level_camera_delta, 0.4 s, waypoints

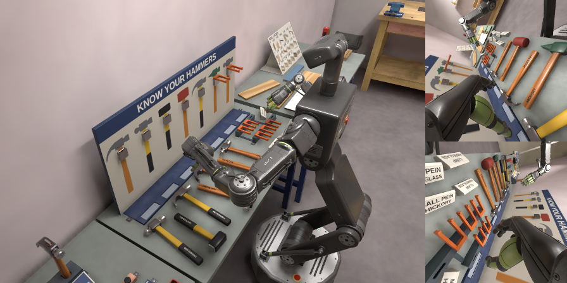R 312 1029 1603, -53 78 34, -53 0 -85, 54, tips 15 12 124, 24 82 126, 6 81 125, -10 40 66, -21 39 59. L -66 982 1083, -26 94 23, -67 0 -74, 96, tips 15 12 123, 21 -106 124, 4 -106 125, -13 -107 122, -28 -104 102. Base. Camera 1186, -1 62 78, 100 2 0

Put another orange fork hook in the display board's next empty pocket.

R526581498502500503499t500500500i500500500m500500500l500500500 L500500500 B500500500
